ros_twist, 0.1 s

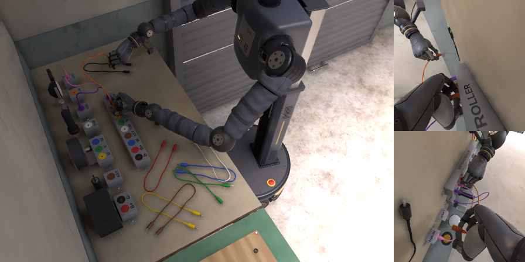R 648 -263 105, 92 -18 -36, 20 98 2, 2, tips 18 34 106, 19 56 108, 7 46 62, -10 43 56, -22 42 51. L 677 -36 49, 93 -8 -35, 6 100 -8, 0, tips 14 -41 100, 18 -58 109, 7 -45 62, -10 -43 56, -22 -42 51. Base. Camera 567 949 1214, -15 -55 -82, -96 27 0

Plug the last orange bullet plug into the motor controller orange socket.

right_twist: {linear: {x: 0.000, y: 0.000, z: 0.000}, angular: {x: 0.00, y: 0.00, z: 0.00}}
right_gripper: {position: 0.000}
right_thumb: {thumb_x: 0.000, thumb_y: 0.000, thumb_z: 0.000}
right_index: {index_x: 0.000, index_y: 0.000, index_z: 0.000}
right_middle: {middle_x: 0.000, middle_y: 0.000, middle_z: 0.000}
right_ring: {ring_x: 0.000, ring_y: 0.000, ring_z: 0.000}
right_little: {little_x: 0.000, little_y: 0.000, little_z: 0.000}
left_twist: {linear: {x: 0.000, y: 0.000, z: 0.000}, angular: {x: 0.00, y: 0.00, z: 0.00}}
left_gripper: {position: 0.000}
left_thumb: {thumb_x: -0.003, thumb_y: 0.002, thumb_z: 0.010}
left_index: {index_x: -0.003, index_y: 0.007, index_z: -0.009}
left_middle: {middle_x: 0.000, middle_y: 0.000, middle_z: 0.000}
left_ring: {ring_x: 0.000, ring_y: 0.000, ring_z: 0.000}
left_little: {little_x: 0.000, little_y: 0.000, little_z: 0.000}
cmd_vel: {linear: {x: 0.000, y: 0.000}, angular: {z: 0.00}}
